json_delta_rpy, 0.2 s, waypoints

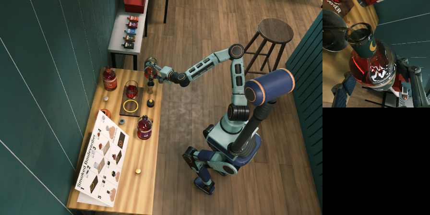R 657 89 949, 91 1 -41, 40 11 91, 88. Base. Camera -99 1011 2330, 31 -45 -84, -75 -65 7

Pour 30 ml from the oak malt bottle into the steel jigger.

{"arm": {"position": {"x": -1.2, "y": -0.1, "z": 2.9}, "rotation": {"roll": -0.2, "pitch": -0.4, "yaw": 0.0}, "grip": 0.56}, "base": {"forward": -0.1, "left": 0.0, "turn_left": 0.0}}
